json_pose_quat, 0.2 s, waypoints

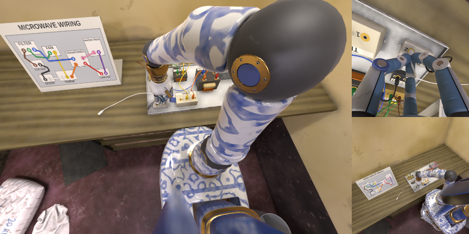R 335 164 917, -1 0 -100, 6 100 0, 1, tips 0 -7 147, 9 5 147, -7 4 147. Base. Head -7 66. Camera -1 144 1455, 41 -5 -91, -12 -99 0
{"arm": {"position": [0.335, 0.164, 0.917], "rotation": [0.003, -0.029, -1.000, -0.001], "gripper": 0.001, "thumb": [0.000, -0.007, 0.147], "index": [0.009, 0.005, 0.147], "middle": [-0.007, 0.004, 0.147]}, "base": [0.000, 0.000, 0.000], "head": [-0.120, 1.149]}

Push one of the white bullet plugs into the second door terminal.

{"arm": {"position": [0.335, 0.164, 0.909], "gripper": 0.000, "thumb": [0.000, 0.002, 0.143], "index": [-0.002, -0.002, 0.141], "middle": [0.005, -0.003, 0.140]}, "head": [-0.120, 1.142]}
